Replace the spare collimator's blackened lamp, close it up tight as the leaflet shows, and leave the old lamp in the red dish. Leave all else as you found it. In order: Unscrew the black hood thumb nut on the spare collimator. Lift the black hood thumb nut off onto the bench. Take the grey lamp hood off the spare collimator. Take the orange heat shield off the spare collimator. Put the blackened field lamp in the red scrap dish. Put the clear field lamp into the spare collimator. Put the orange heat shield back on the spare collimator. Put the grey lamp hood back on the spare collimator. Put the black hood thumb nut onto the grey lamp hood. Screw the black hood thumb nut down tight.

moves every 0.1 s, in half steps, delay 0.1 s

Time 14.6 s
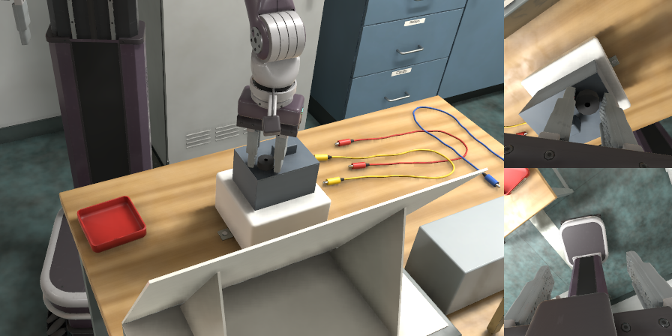C540 R398622477500600500400500493094e382507513 L514651437500600500406500533033e492550487

L497498501500620500500
L499498504500620500500
L499498504500622500500
L497496501502620501500
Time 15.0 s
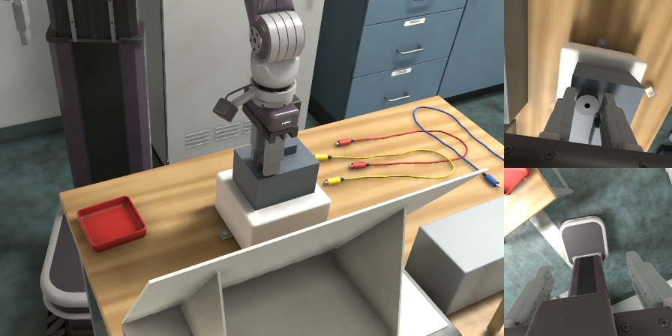C540 R398622477500600500400500493094e382507513 L514651438500600500464500593033e492550487

L497496501500620500500
L497498501500620500500
L499498504501620498500
L499498502501620498500
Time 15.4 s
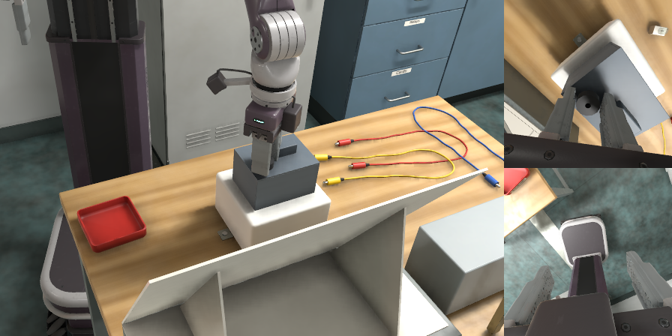C540 R398622477500600500400500493094e382507513 L514651437500600500549500587033e492550487

L497498501500620500500
L497498501502620501500
L497498503503620499500
L497496503501620498500
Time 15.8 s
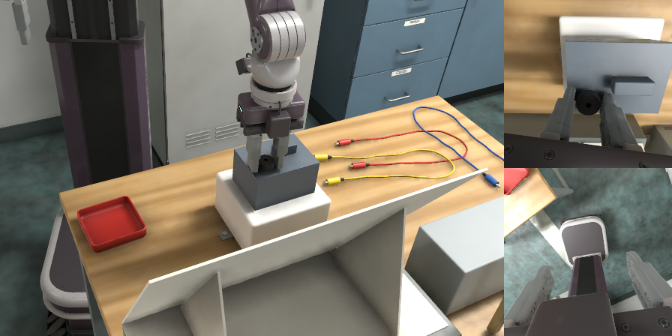C540 R398622477500600500400500493094e382507513 L514651437500600500598500519033e492550487

L497496501500620500500
L499498502500620500500
L499498504500618500500
L499498504500620500500
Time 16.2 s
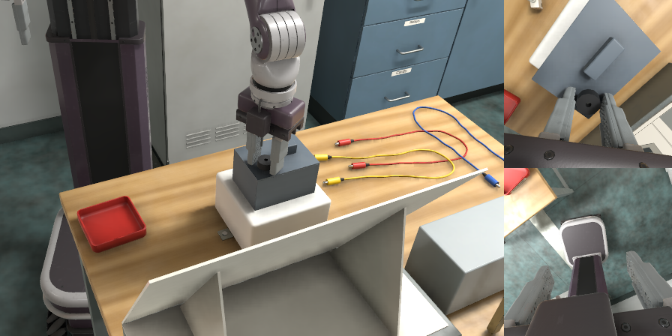C540 R398622477500600500400500493094e382507513 L514651437500600500578500437033e492550487

L497498501500620500500
L497498501501620498500
L497496501501620498500
L497496503500618500500
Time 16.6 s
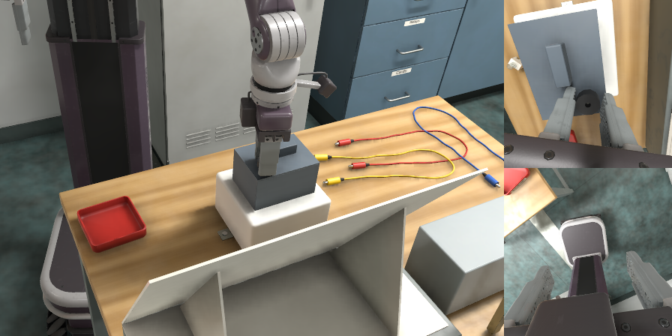C540 R398622477500600500400500493094e382507513 L514651437500600500502500400033e492550487

L499498504500606500500
L499498502500588500500
L499498502500562500500
L497498501500540500467
